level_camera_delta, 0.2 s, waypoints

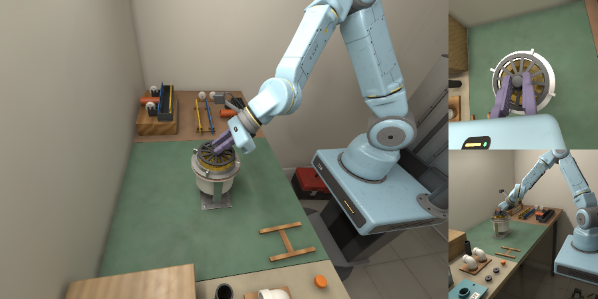R 10 338 414, -72 68 -15, -21 -1 98, 18. Camera 513, 5 65 76, 100 -8 0

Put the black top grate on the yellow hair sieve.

R500511500500499500491
